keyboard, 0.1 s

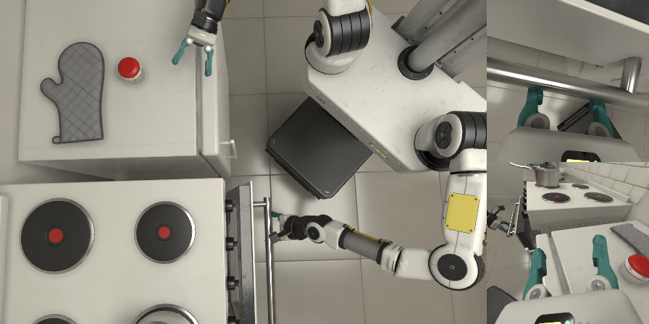R -136 821 353, -31 21 -93, -91 -34 23, 72. L 73 1062 -68, -67 74 -2, -3 0 100, 72. Camera 1796, -1 99 13, 100 1 0

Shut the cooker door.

L> a9 r1 j1
